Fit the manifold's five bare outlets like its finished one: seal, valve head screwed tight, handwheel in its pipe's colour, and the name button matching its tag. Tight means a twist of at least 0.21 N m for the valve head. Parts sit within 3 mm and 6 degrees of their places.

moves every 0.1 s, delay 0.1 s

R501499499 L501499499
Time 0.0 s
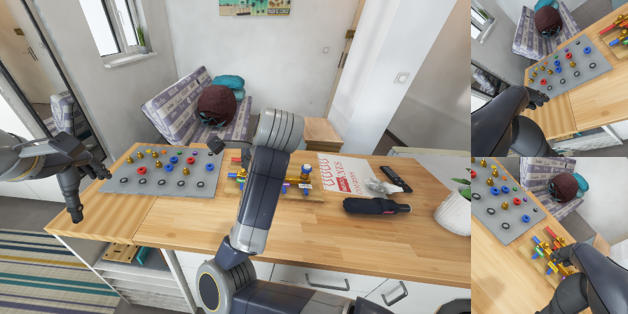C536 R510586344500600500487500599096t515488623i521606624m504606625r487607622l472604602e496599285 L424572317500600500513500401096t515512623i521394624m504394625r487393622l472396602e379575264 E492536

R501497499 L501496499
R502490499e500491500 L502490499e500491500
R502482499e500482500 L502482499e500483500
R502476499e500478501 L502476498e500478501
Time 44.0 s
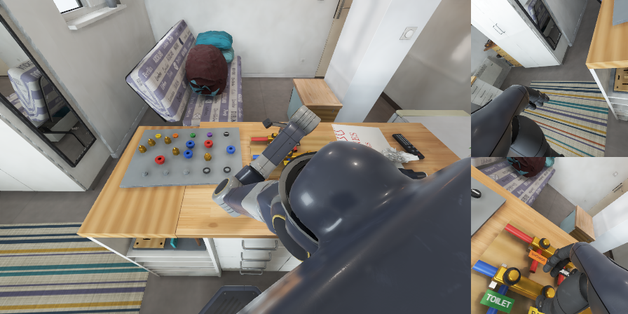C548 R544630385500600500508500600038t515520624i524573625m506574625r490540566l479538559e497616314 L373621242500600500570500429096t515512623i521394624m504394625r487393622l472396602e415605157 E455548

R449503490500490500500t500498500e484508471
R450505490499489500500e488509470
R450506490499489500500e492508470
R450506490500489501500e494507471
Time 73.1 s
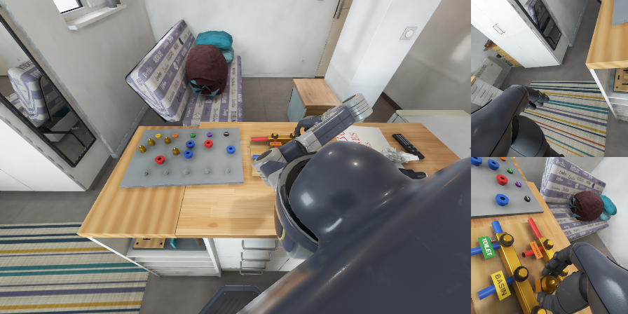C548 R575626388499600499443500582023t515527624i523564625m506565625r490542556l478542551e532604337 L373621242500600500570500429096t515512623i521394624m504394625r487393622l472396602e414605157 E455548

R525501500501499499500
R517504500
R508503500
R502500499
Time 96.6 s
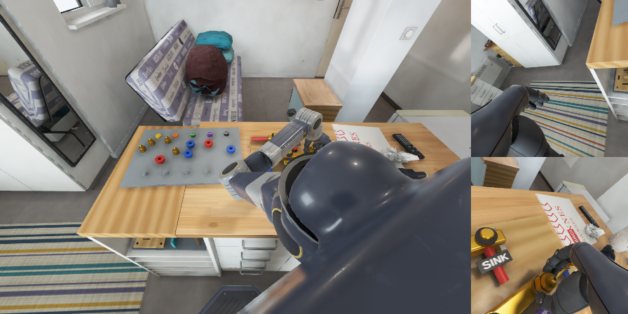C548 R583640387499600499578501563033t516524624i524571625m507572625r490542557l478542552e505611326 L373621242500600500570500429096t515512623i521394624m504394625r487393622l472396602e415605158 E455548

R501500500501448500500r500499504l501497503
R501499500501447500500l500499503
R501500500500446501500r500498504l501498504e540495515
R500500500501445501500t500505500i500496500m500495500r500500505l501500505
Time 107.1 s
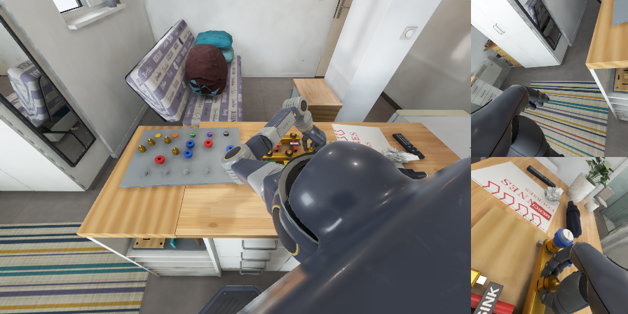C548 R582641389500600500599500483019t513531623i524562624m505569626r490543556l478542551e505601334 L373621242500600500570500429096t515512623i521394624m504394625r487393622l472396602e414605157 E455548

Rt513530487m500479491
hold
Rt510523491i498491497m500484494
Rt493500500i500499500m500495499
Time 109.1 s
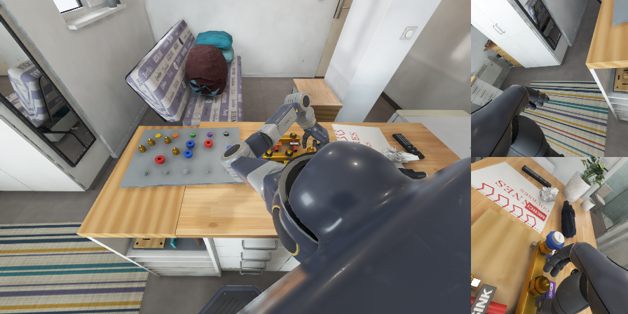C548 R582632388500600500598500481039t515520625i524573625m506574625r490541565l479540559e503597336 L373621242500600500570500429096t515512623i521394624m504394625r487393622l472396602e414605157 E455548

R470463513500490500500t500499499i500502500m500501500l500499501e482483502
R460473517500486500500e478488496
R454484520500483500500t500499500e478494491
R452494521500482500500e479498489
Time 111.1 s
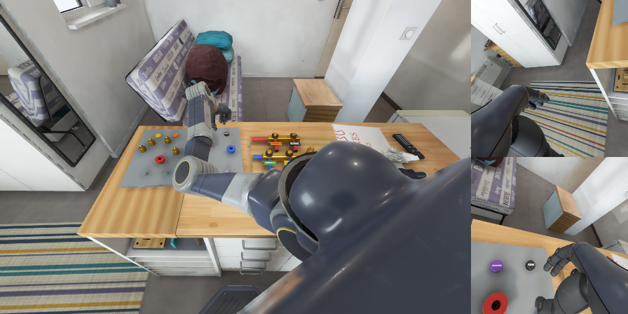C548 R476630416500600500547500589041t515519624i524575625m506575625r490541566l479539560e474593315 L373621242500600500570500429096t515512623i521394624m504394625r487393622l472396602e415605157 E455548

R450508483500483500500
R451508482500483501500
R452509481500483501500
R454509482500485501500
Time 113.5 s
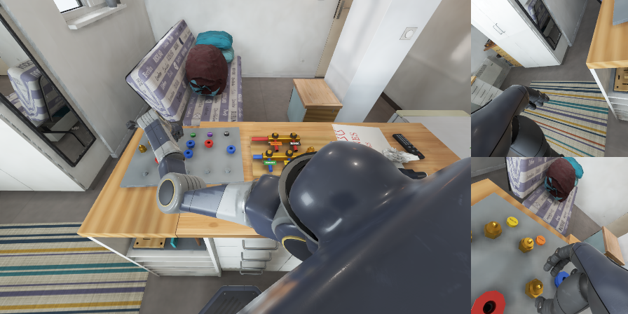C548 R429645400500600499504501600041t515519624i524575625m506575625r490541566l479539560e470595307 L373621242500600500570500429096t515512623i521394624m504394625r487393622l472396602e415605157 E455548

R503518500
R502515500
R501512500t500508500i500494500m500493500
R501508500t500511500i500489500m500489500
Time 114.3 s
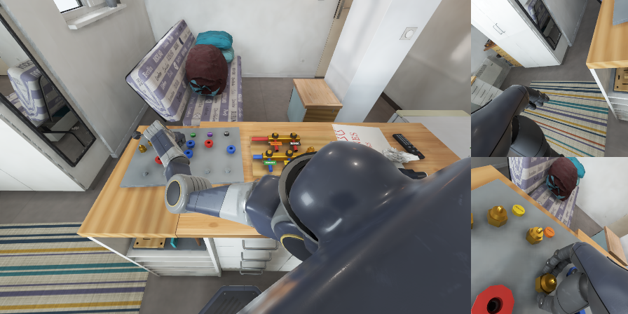C548 R429654400500600500503500600027t515527624i523569625m506569625r490541566l479539559e473597308 L373621242500600500570500429096t515512623i521394624m504394625r487393622l472396602e415605157 E455548

Ri500494499r500500497l501501497
Rm500494498r500500497l501500497
Rt501511497i499493498
Rt501512497m500493498r500500497l500500498
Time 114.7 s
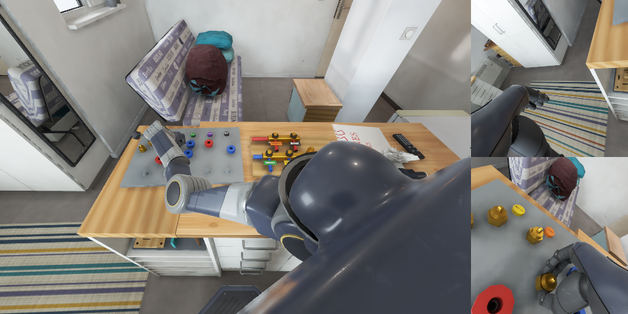C548 R429654400500600500503500600024t515529624i524568625m506567625r490541561l479539555e473597308 L373621242500600500570500429096t515512623i521394624m504394625r487393622l472396602e415605157 E455548

Rt501513497r500500497l500500498
R502496500l500500498
R502489500t501514496r500501497l500501498
R504480500i499493499
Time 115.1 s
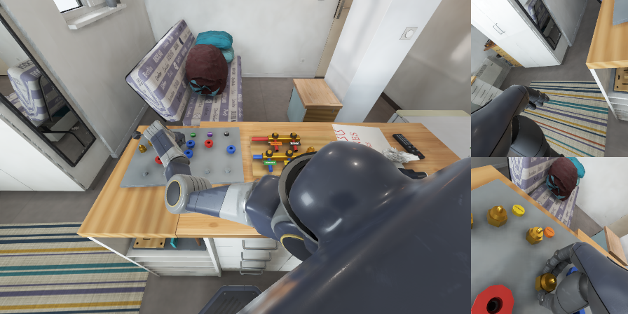C548 R430653400500600500504500600023t516529624i523567625m506567625r491540558l479539553e472597307 L373621242500600500570500429096t515512623i521394624m504394625r487393622l472396602e415605157 E455548

R510470500500499500500t501515496
R520466501500497500500r499501499l500501499e493496491
R534467504500495500500m500493498
R545472505499493500500i499492498r499501499l500501499
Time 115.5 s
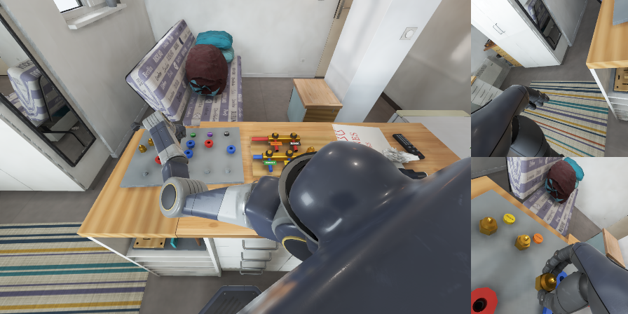C548 R436640401500600501500499600023t516530624i523568625m506567625r490542556l479541551e470597303 L373621242500600500570500429096t515512623i521394624m504394625r487393622l472396602e415605157 E455548

R552480506499492500500
R554486507500491500500
R555491507500491499500
R555493507500491499500e508503512
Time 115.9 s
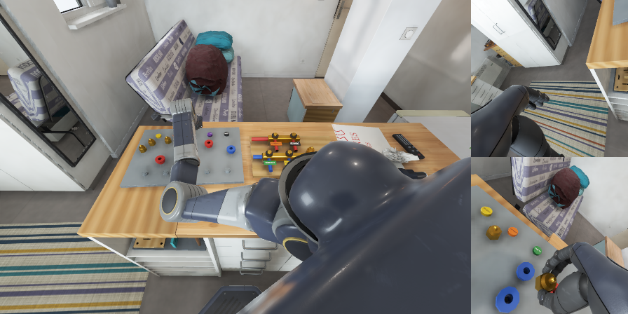C548 R458632404500600500488500599023t516530624i524568625m507567625r490542556l478542551e472600304 L373621242500600500570500429096t515512623i521394624m504394625r487393622l472396602e415605157 E455548

R555494507500491500500e509501515
R555495506500491500500e512502520
R555496506499491500500e514501523
R555496507499491500500e516498526
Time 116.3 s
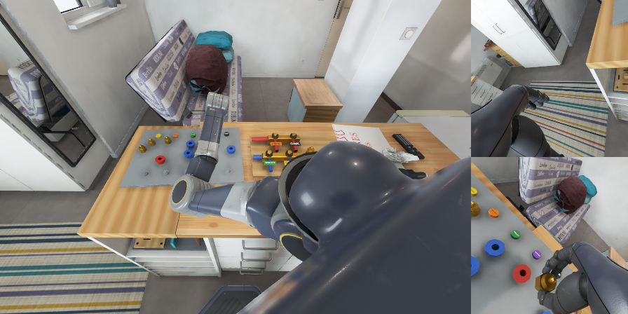C548 R482630407500600500474500597023t516530624i524568625m507567625r490542556l478542551e477601312 L373621242500600500570500429096t515512623i521394624m504394625r487393622l472396602e415605157 E455548

R555495507500491500500e519497528
R555495507500491500500e522496529
R555495506500491500500e525494530
R555495506500491500500e528492530
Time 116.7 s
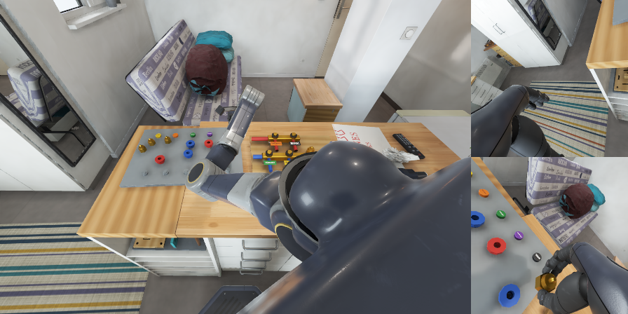C548 R506628410500600500461500592023t516530624i524568625m507567625r490542556l478542551e487599324 L373621242500600500570500429096t515512623i521394624m504394625r487393622l472396602e415605157 E455548

R555495506500491500500e532491530
R554495506500491500500e536490529
R554495506500491500500e539488528
R555495506500491500500e542486526
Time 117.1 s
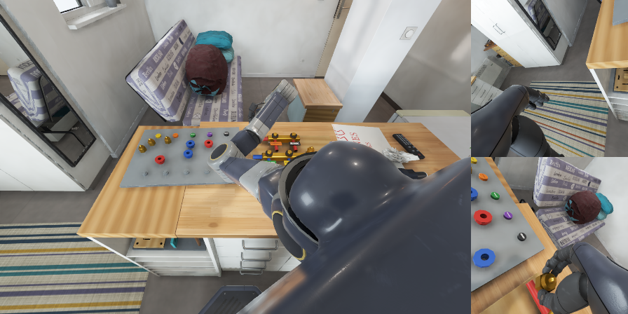C548 R530626413500600500449500586023t516530624i524568625m507567625r490542556l478542551e503594337 L373621242500600500570500429096t515512623i521394624m504394625r487393622l472396602e415605157 E455548

R555495506500491500500e546485523
R553496506501492500500e548484519
R552497506501493500500
R547498505500494500500
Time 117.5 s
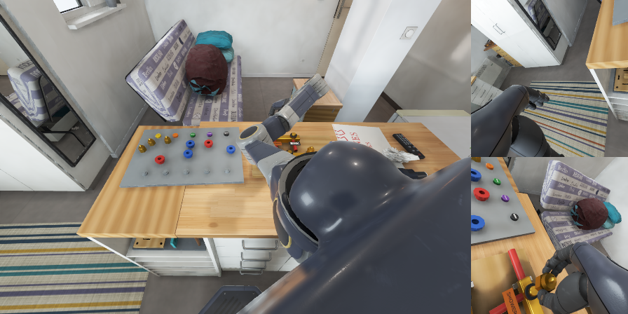C548 R554625416500600500438500578023t516530624i524568625m507567625r490542556l478542551e524587346 L373621242500600500570500429096t515512623i521394624m504394625r487393622l472396602e415605157 E455548

R540499503500496500500
R531501502
R522504502
R512505501
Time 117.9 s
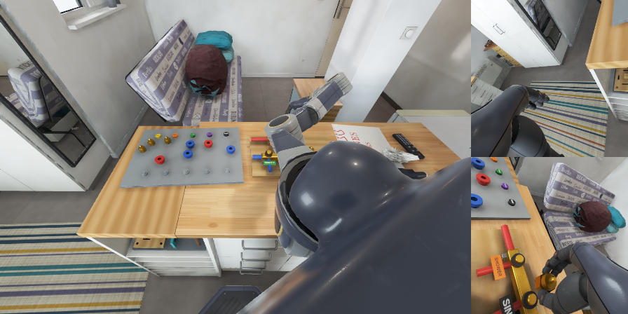C548 R570626418499600499434500575023t516530624i524568625m507567625r490542556l478542551e539583347 L373621242500600500570500429096t515512623i521394624m504394625r487393622l472396602e414605157 E455548

R505502499
Rt500514496r500501500
hold
hold
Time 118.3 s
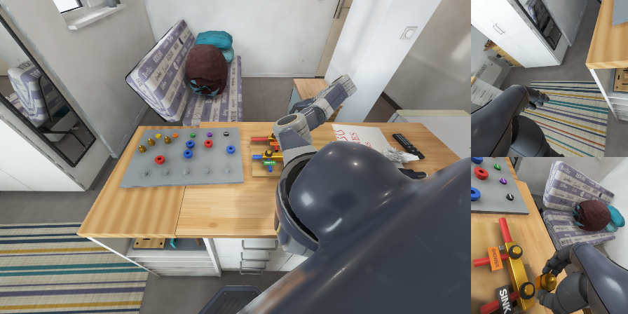C548 R572627418500600500434500575023t515530624i524568625m507567625r490543556l478542551e541583347 L373621242500600500570500429096t515512623i521394624m504394625r487393622l472396602e414605157 E455548

hold
hold
R499499498
R498499498
hold
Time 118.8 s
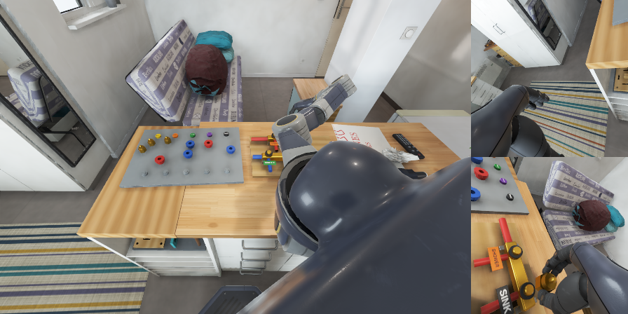C548 R572627418500600500434500575023t515530624i524568625m507567625r490543556l478542551e540583347 L373621242500600500570500429096t515512623i521394624m504394625r487393622l472396602e414605157 E455548

R500498498
hold
R501499498
R501505498
R502512497
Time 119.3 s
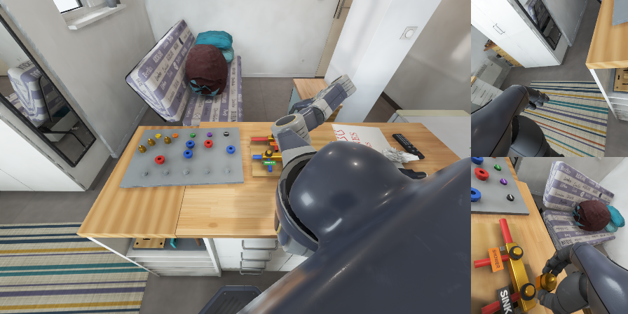C548 R572627418500600500434500575023t515530624i524568625m507567625r490543556l478542551e540583346 L373621242500600500570500429096t515512623i521394624m504394625r487393622l472396602e414605157 E455548

R502516497
R502517497
R500515498
R500512499
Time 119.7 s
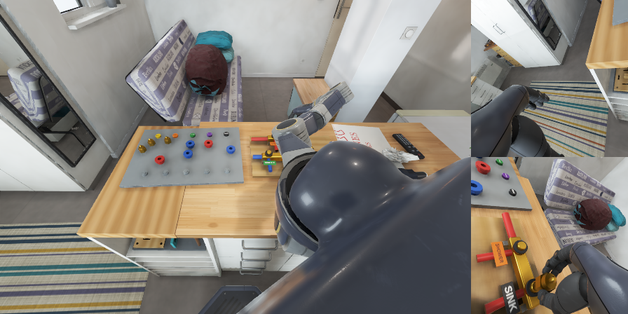C548 R572635417500600500434500575023t515530624i524568625m507567625r490543556l478542551e541587345 L373621242500600500570500429096t515512623i521394624m504394625r487393622l472396602e414605157 E455548

R500508499
R500506498
R500504498
R501503498
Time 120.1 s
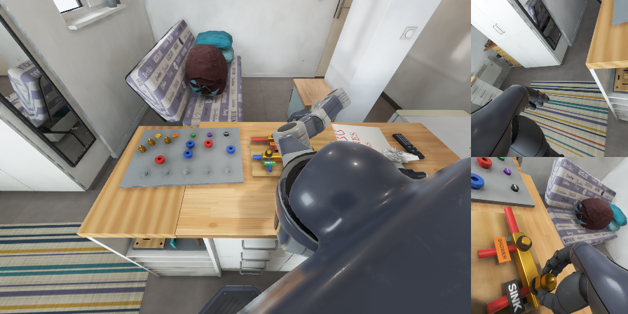C548 R572639417500600500434500575023t515530624i524568625m507567625r490543556l478542551e541588345 L373621242500600500570500429096t515512623i521394624m504394625r487393622l472396602e414605157 E455548

R501502499
hold
hold
R501501499500499500500
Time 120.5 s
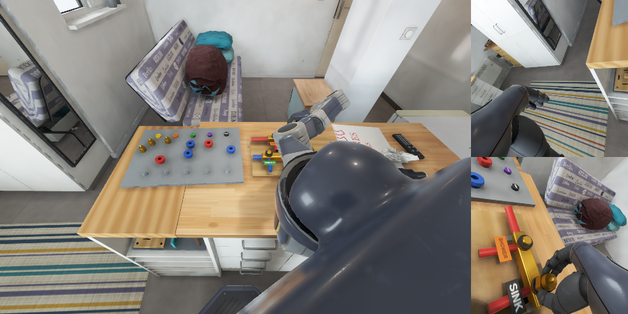C548 R572640418500600500434500575023t515530624i524568625m507567625r490543556l478542551e542588345 L373621242500600500570500429096t515512623i521394624m504394625r487393622l472396602e415605158 E455548

hold
hold
R501500499500505499500
R501499498500512499500
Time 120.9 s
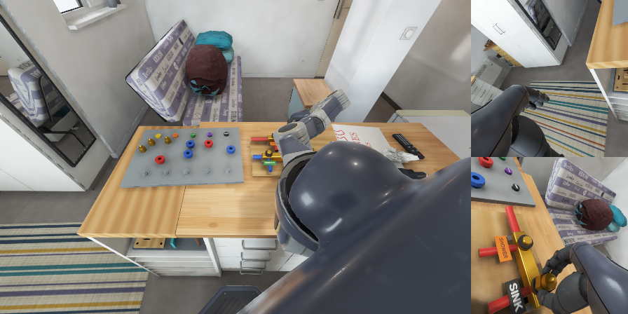C548 R572639418500600500434500575023t515530624i524568625m507567625r490543556l478542551e540589345 L373621242500600500570500429096t515512623i521394624m504394625r487393622l472396602e414605158 E455548

R500499499500526500500e466512498
R500499499500542500500
R500499498500551500500
R500499498500554500500e450515486
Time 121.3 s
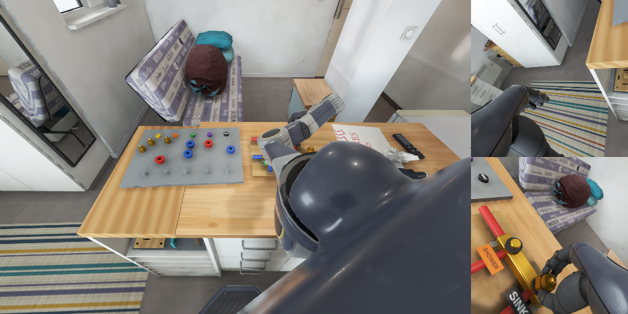C548 R572639417500600500477500597023t515530624i524568625m507567625r490543556l478542551e522596342 L373621242500600500570500429096t515512623i521394624m504394625r487393622l472396602e414605157 E455548

R500499498500551500500
R500499498500547500500e466499492
R501499498500545499500
R500499499500543499500
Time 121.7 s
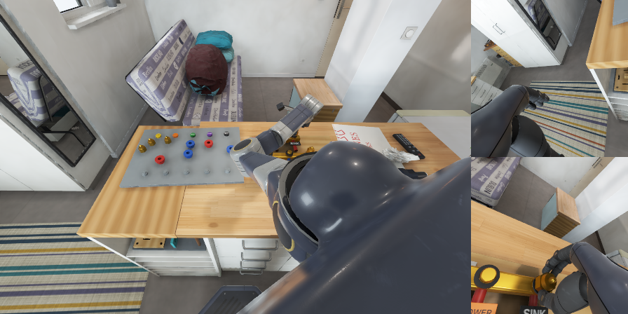C548 R572639417499600500550500586023t515530624i524568625m507567625r490543556l478542551e507597337 L373621242500600500570500429096t515512623i521394624m504394625r487393622l472396602e415605157 E455548

R500499499499542500500
R500499499499543501500
R501499499500544500500
R501499499500541499500
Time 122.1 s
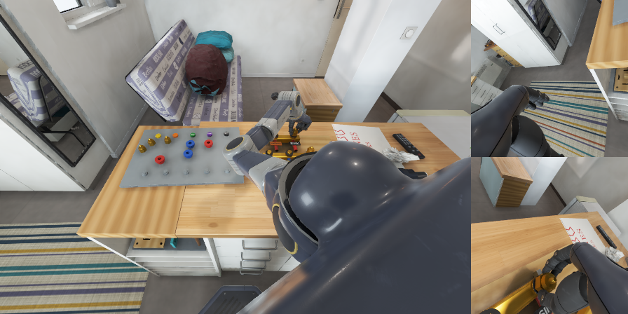C548 R571639417499600500592501538023t515530624i524568625m507567625r490543556l478542551e508593340 L373621242500600500570500429096t515512623i521394624m504394625r487393622l472396602e414605157 E455548

R501499498500530499500t502514496
R501499498500516500500t502510497i499495498m499495498
R502499498500502500500t500503499i500498499m500499499
R502499498500488501500t499499500i500501500m500501500e490504495
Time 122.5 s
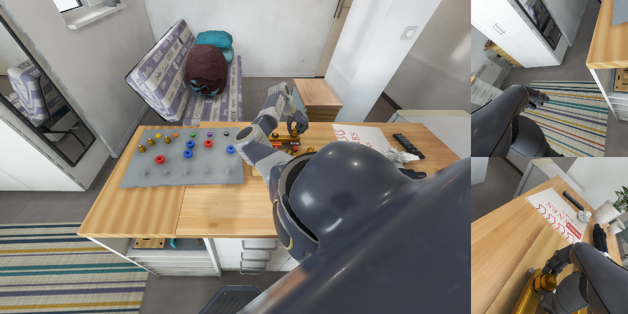C548 R571639417500600500600500502023t515529624i524567625m506567625r490543556l478542551e514590343 L373621242500600500570500429096t515512623i521394624m504394625r487393622l472396602e415605157 E455548

R501499498500472501500t499499500i500503501m501503501
R501500498500460501500t499498500i500504501m500504501
R501500498501454500500t499497500i500504500m500505500e493524484
R502498499501453499500i500501500m500503500e510531484
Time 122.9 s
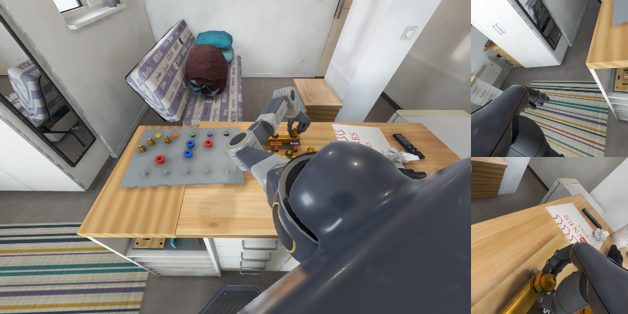C548 R572640417499600499588501547029t515526624i524571626m507570626r490543556l478542551e508597338 L373621242500600500570500429096t515512623i521394624m504394625r487393622l472396602e415605157 E455548

R502498500501452499500t500497500r500499504l500499503e526532486
R501499501501451501500e540528490
R499500500500449501500t500498500r500498507l501498506e543515496
R499501499500447501500i500501500
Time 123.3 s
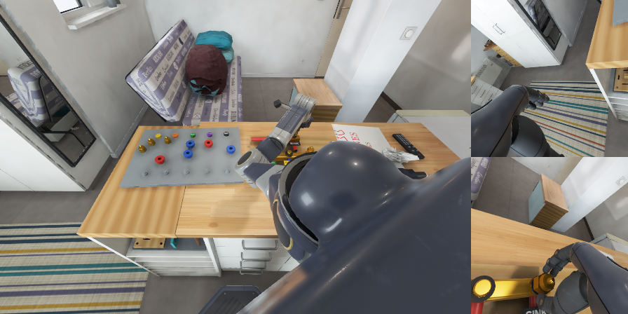C548 R572639417501600499534500594034t515523624i524571626m507573626r490542559l478540554e522607334 L373621242500600500570500429096t515512623i521394624m504394625r487393622l472396602e414605157 E455548

R500500500500446501500t500505500i500495500m499494500r500499506l501499505
R500499500501445501500t500505500
R500499499501450502500m500494500
R500498498500466502500t500503499i500498499m500499499r500499500
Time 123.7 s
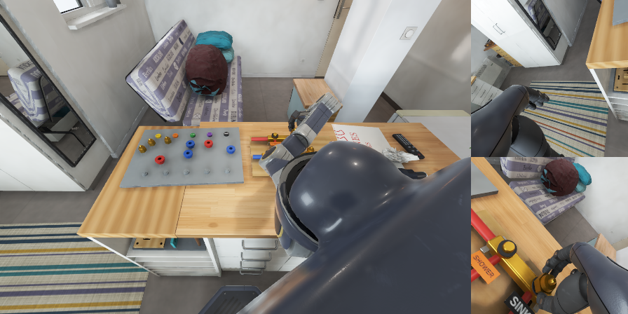C548 R572640418501600500455501589027t515526624i524567626m506567626r490540566l479539559e541599339 L373621242500600500570500429096t515512623i521394624m504394625r487393622l472396602e414605157 E455548

R500498498500483501500t501509498i499496499m500497498r500500497l500500498
R500499498500499500500t501515496i499493498m500495497
R500499498500515500500t501515496i499493498m500494498r500500497l501500497
R499499499500533500500i499492498r500500497
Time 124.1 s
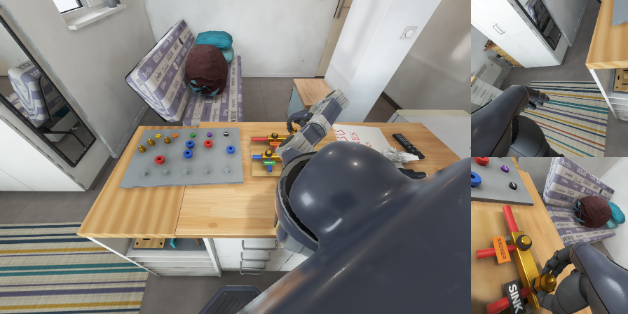C548 R572640418500600500440500580023t515528624i524566625m506566624r490540564l479539557e542598339 L373621242500600500570500429096t515512623i521394624m504394625r487393622l472396602e414605157 E455548

R499499499500547500500t502515496i499491498m499492498l501501498e457528487
R500498499500553500500r500500497l500500498
R500499499500554500500t502514496m500493498r500500497l500500498
R500499499501552500500t502512497i498493498m500495498l500500498
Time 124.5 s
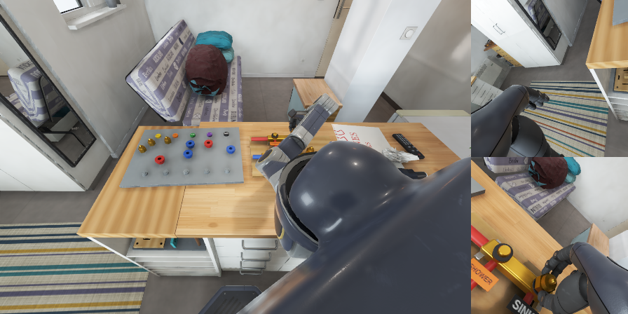C548 R572640418500600499506501600022t514528624i524565625m506565625r490540560l479539555e525608333 L373621242500600500570500429096t515512623i521394624m504394625r487393622l472396602e414605157 E455548

R501498499501551499500t502509498i499496499m500497499r500501497l500501498
R501499499500550499500t502507499i499497499m500498499l500501498
R501499499500550500500t501505499e484484510
R500499499499550500500r500502499l500501499
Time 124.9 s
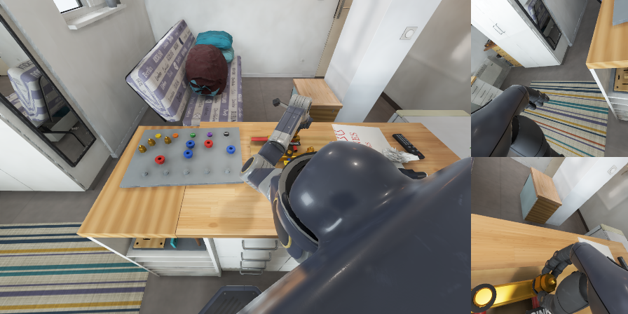C548 R572640418499600500574500567024t515528624i524566625m506566625r490541557l479540552e516606334 L373621242500600500570500429096t515512623i521394624m504394625r487393622l472396602e415605157 E455548

R500499500499550500500t501505499l500501500
R501499499500542499500r500501500
R502498498500527499500t502507498i499496499
Rt501504500i500498500m500499500
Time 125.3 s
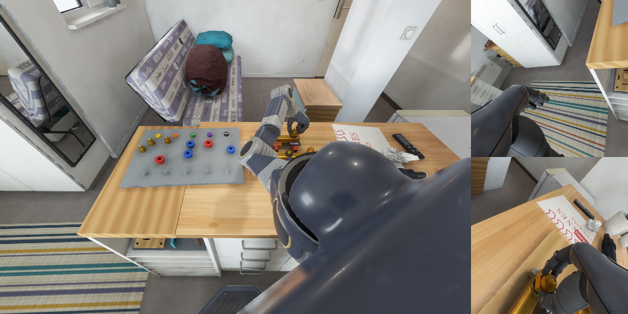C548 R572640418500600500600500507024t514527624i524566625m506566625r490542557l478541552e519595341 L373621242500600500570500429096t515512623i521394624m504394625r487393622l472396602e415605157 E455548

R501498499500497500500t500501500i500501500m500501500
R501499498500480500500t500499500i500502500m500502500
R501500498500462500500t500498500i500504500m500504500e496534478
R501500498500452500500t499497499i500504500m500504500e510540473
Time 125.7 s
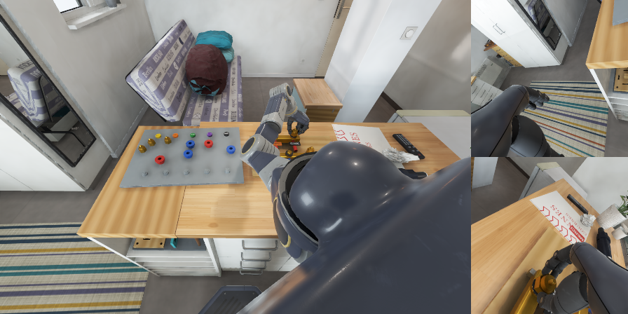C548 R572640417500600500597500523027t515525625i524567625m506567625r490542557l478541552e518603337 L373621242500600500570500429096t515512623i521394624m504394625r487393622l472396602e415605157 E455548

R501499499500448500500e523535475
R499499500500447501500t500498500i500502500m500502500r500499502l500499502
R499500500500447501500r500500504l500498503
R500500500501447501500i500501500r500499503l500499502
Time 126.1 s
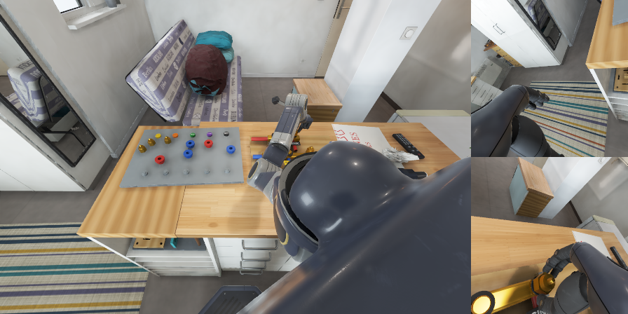C548 R572639418500600499553501585034t514522624i524571625m506571625r490542558l478541553e526612330 L373621242500600500570500429096t515512623i521394624m504394625r487393622l472396602e414605157 E455548

R500500499501446501500l501498503
R500499499501445501500t501506500i500495500m500496500r500499506l501499505
R501499499501444501500i500495500
R501498499501450501500i500495500m500496500
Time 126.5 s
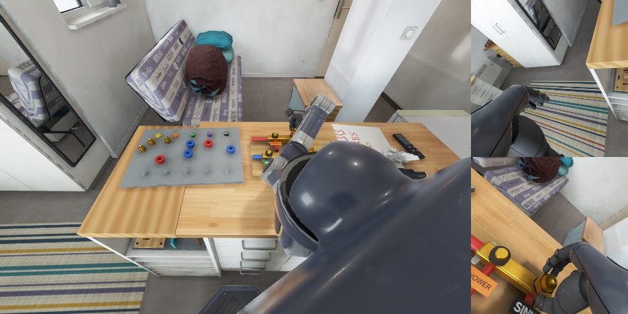C548 R572640418501600499473501596030t515525624i524569625m506569625r490540564l479538558e541605335 L373621242500600500570500429096t515512623i521394624m504394625r487393622l472396602e414605157 E455548

R500498499501466501500i500499500m500499500
R500498499500483501500t500508498i499497499m500498499r500500498l500501499
R499498498500499501500t501514496i499494498m500495498r500500497l501500497
R500499498500515501500t500511497i499496499m500497499
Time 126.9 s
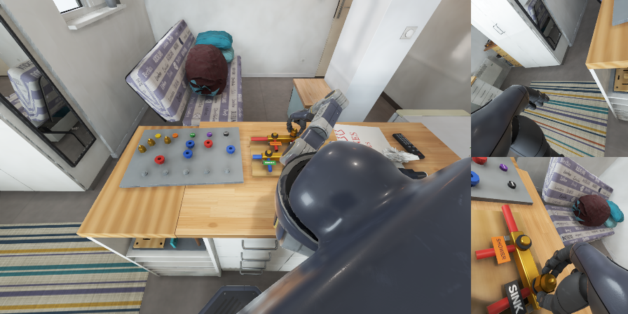C548 R572640418500600500436500577025t516528624i524567625m506567625r490541565l479539559e548598338 L373621242500600500570500429096t515512623i521394624m504394625r487393622l472396602e414605157 E455548

R499499499500533500500t500511497i499494499m500495499r500500497l501500497
R499499499500546500500t501513497i499493499m500494499r500500497
R500499499501553500500t502514496i499492498m500494498l500500498
R500499499500555500500r500500497l500500498
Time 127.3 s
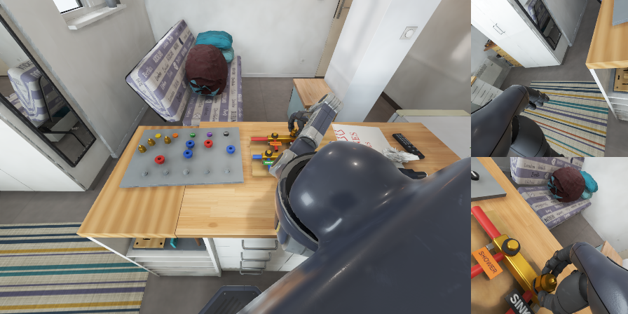C548 R572640418500600500485500599023t514529624i524566625m506566625r491540561l479539555e535611331 L373621242500600500570500429096t515512623i521394624m504394625r487393622l472396602e414605158 E455548

R500499499500554500500t503512497i499495498m500495498l500500498
R501499500500553499500t502508498i499496499m500497499r500500497l500501498
R501499500500552499500t502507498i499497499l500501498
R501499500500552499500t502508498i499496499r499501498
